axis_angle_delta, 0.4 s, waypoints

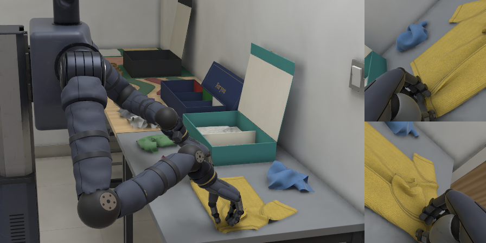R 440 -251 824, 0 0 -100, 100 1 0, 14, tips 15 33 124, 21 62 125, 4 62 126, -13 62 122, -28 64 109. L 451 42 827, 0 0 -100, -100 8 0, 23, tips 15 -28 125, 21 -66 126, 4 -66 126, -13 -66 121, -28 -68 110. Base. Camera -38 -1567 1556, 25 92 -31, 97 -25 2

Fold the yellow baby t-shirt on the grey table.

right position: 1.6 0.4 3.8; rotation: 0.01 0.09 1.00 1.5; gripper: 1.5; thumb: 0.0 0.0 0.0; index: 0.0 -0.1 0.0; middle: 0.0 0.0 0.0; ring: 0.0 0.0 0.0; little: 0.0 0.1 0.0
left position: 1.4 0.0 2.9; rotation: 0.03 0.49 -0.87 1.0; gripper: 2.4; thumb: 0.0 0.1 0.0; index: 0.0 0.0 -0.1; middle: 0.0 -0.1 0.0; ring: 0.0 -0.1 0.0; little: 0.0 -0.1 0.0
base: 0.0 0.0 0.0
